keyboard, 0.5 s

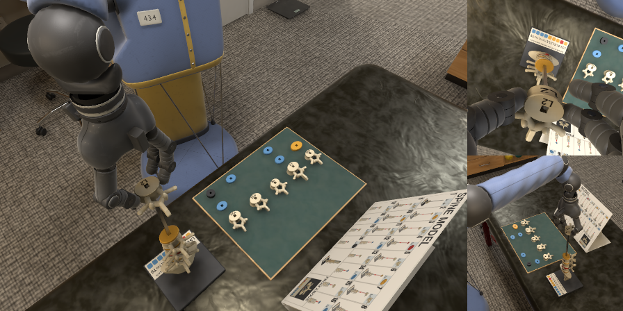R -161 448 287, 3 100 0, 51 -1 86, 41, tips 0 -31 178, 15 35 178, -15 29 179. Base. Camera 1551, -2 79 61, 100 3 0

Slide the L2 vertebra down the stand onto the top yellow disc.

> a2 f52 w1 k9 l8 x15
